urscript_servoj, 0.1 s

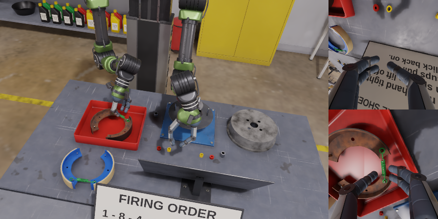R joints -40 0 122 -36 -100 -129, 413 -26 916, 0 0 -100, -91 42 0, 24, tips 0 -21 145, 12 20 147, -12 20 147. L joints 3 22 109 -27 -109 -96, 628 257 1010, 39 -24 -89, 1 97 -25, 16, tips 0 17 145, 12 -17 147, -12 -16 146. Torso joints 620. Base. Camera 1348 260 1821, -74 -7 -67, -16 98 7
servoj([-0.6948, 0.0042, 2.1358, -0.6290, -1.7533, -2.2517]) # right
rq_move(207) # right
set_thumb([0.000, -0.021, 0.145]) # right
set_index([0.012, 0.020, 0.147]) # right
set_middle([-0.012, 0.020, 0.147]) # right
servoj([0.0440, 0.3886, 1.9062, -0.4683, -1.8941, -1.6737]) # left
rq_move(222) # left
set_thumb([0.000, 0.017, 0.145]) # left
set_index([0.012, -0.017, 0.147]) # left
set_middle([-0.012, -0.016, 0.146]) # left
set_torso([0.620])
set_base([0.000, 0.000, 0.0000])

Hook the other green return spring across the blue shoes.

servoj([-0.6948, -0.0207, 2.0982, -0.6230, -1.7008, -2.2132]) # right
set_thumb([0.000, -0.020, 0.146]) # right
set_index([0.012, 0.019, 0.147]) # right
rq_move(221) # left
set_middle([-0.012, -0.016, 0.147]) # left
set_base([0.000, 0.000, -0.0001])
